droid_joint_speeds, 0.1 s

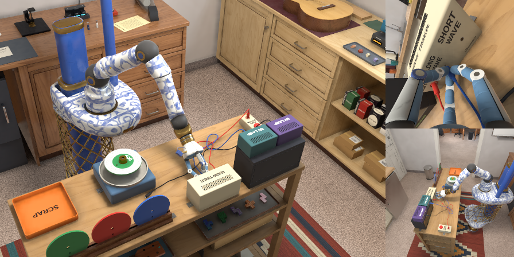R joints -22 47 -7 107 -140 33 -15, 681 91 47, 83 -16 -53, -52 10 -85, 5, tips 0 -10 143, 9 5 145, -10 6 145. Torso joints 542. Base. Camera 1574 -841 1385, -55 53 -64, 66 75 5

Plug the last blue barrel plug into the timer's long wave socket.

[0.00, 0.00, 0.00, 0.00, 0.00, 0.00, 0.00, 0.77, 0.000, 0.000, 0.000, 0.000, 0.000, 0.000, 0.000, 0.000, 0.000, 0.000, 0.000, 0.000, 0.00]
